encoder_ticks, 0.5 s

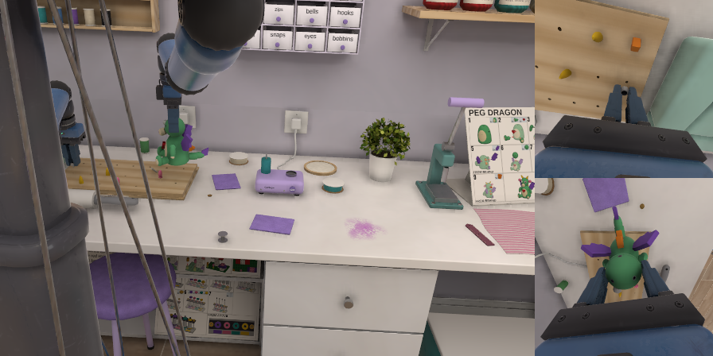R joints -32 59 38 1 -96 -81, 633 134 204, 0 2 -100, -92 -39 -1, 59. L joints 27 31 65 3 -90 -16, 584 465 61, 12 1 -99, -19 98 -1, 13. Torso joints 676. Base. Camera -530 -437 626, 88 21 -42, 25 -97 4
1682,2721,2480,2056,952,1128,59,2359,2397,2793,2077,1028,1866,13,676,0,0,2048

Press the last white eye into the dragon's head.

1682,2719,2488,2055,947,1129,49,2365,2267,3051,2337,1001,1699,0,676,0,0,2048
